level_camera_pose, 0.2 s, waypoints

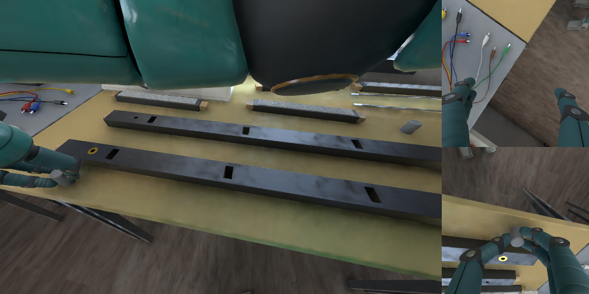R -269 214 131, -10 96 27, -99 -7 -13, 13, tips 0 -15 145, 12 15 146, -12 15 146. L -545 79 107, -12 98 18, 33 21 -92, 126, tips 0 75 145, 12 -74 147, -12 -74 147. Base. Head -15 48. Camera 241, 0 74 67, 100 0 0
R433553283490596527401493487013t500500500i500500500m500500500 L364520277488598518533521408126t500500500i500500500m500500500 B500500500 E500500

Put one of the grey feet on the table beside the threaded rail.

R433554283490596526401494487011t500499500i500501500m500501500 L364520277488597519533522408126
